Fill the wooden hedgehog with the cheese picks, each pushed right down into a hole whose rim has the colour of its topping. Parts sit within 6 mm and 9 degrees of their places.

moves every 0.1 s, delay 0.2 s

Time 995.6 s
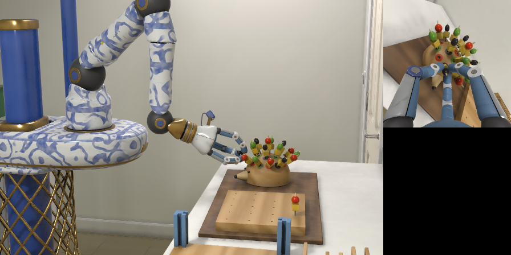C512 R539604647592539505518471406010t500484646i509505645m488507646e477497651

hold
hold
hold
hold
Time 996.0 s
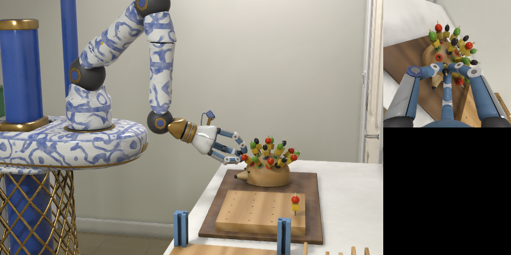C512 R539604647592539505518471406010t500484646i509505645m488507646e477497651

hold
hold
hold
hold
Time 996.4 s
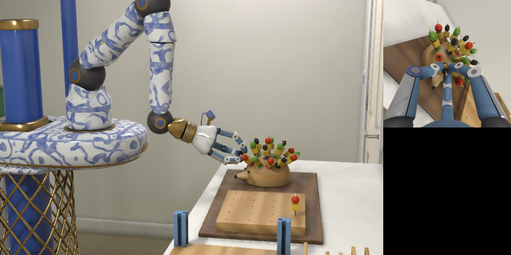C512 R539604647592539505518471406010t500484646i509505645m488507646e477497651

hold
hold
hold
hold
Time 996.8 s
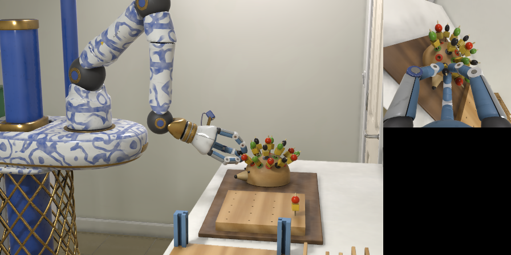C512 R539604647592539505518471406010t500484646i509505645m488507646e477497651

hold
hold
hold
hold
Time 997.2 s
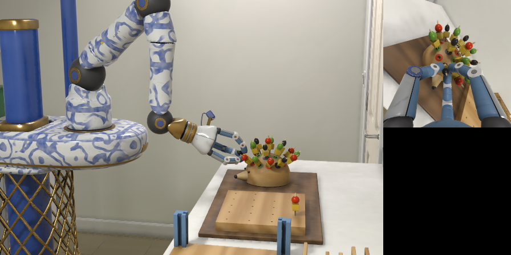C512 R539604647592539505518471406010t500484646i509505645m488507646e477497651

hold
hold
R500500500
hold
